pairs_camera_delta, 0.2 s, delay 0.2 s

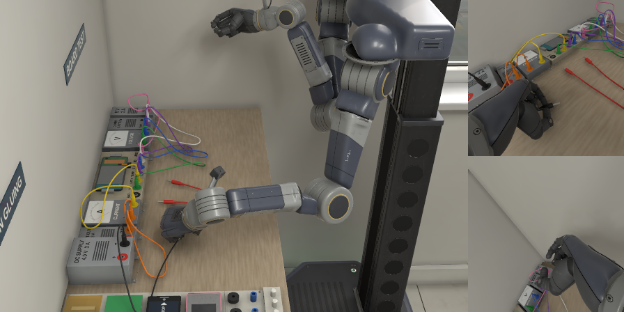R -63 -356 1755, -88 47 4, -24 -53 81, 10, tips 18 29 107, 18 65 108, 7 43 74, -10 40 66, -21 39 59. L -116 185 1504, 15 54 83, 94 17 -29, 0, tips 18 -36 106, 19 -57 108, 7 -44 65, -10 -40 58, -21 -40 52. Base. Camera 999, 1 -84 -55

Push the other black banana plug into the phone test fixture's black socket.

R: position x=+0 y=+0 z=+0 thumb thumb_x=+0 thumb_y=+0 thumb_z=+0 index index_x=+0 index_y=+0 index_z=+0 middle middle_x=+0 middle_y=+0 middle_z=+0 little little_x=+0 little_y=+0 little_z=-1 | L: position x=+0 y=-2 z=+0 rotation rx=-0.4 ry=-0.2 rz=+0.3 thumb thumb_x=+0 thumb_y=-5 thumb_z=-3 index index_x=+0 index_y=+6 index_z=-3 middle middle_x=+0 middle_y=-1 middle_z=-2 ring ring_x=-1 ring_y=-1 ring_z=-2 little little_x=+0 little_y=-1 little_z=-1 | base forward=+0 left=+0 turn_left=+0.0
